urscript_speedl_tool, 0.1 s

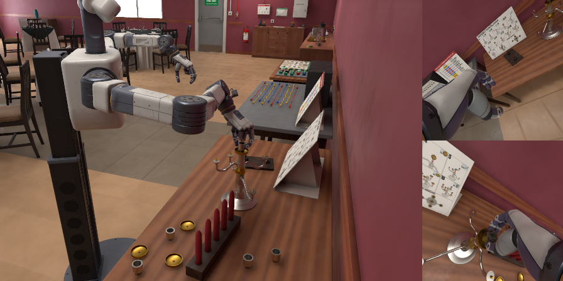R 127 508 1132, 0 100 0, 85 0 -53, 23, tips 14 28 124, 24 66 125, 6 65 124, -10 43 56, -22 42 51. L -133 396 1699, 0 100 0, -97 0 24, 55, tips 15 -12 125, 24 -82 125, 6 -82 126, -10 -40 66, -21 -39 59. Base. Camera 769, 1 40 92, 100 -2 0

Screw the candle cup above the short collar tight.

speedl(in_tool([0.002, 0.006, 0.000, 0.01, 0.03, -1.86]), a=5) # right
rq_move(179) # right
set_thumb([0.000, -0.020, 0.001]) # right
set_index([0.002, 0.022, 0.001]) # right
set_middle([-0.001, 0.023, 0.001]) # right
set_ring([0.000, 0.000, 0.000]) # right
set_little([0.000, 0.000, 0.000]) # right
speedl(in_tool([0.000, 0.000, 0.000, 0.00, 0.00, 0.00]), a=5) # left
rq_move(108) # left
set_thumb([0.000, 0.000, 0.000]) # left
set_index([0.000, 0.000, 0.000]) # left
set_middle([0.000, 0.000, 0.000]) # left
set_ring([0.000, 0.000, 0.000]) # left
set_little([0.000, 0.000, 0.000]) # left
set_base([0.000, 0.000, 0.00])
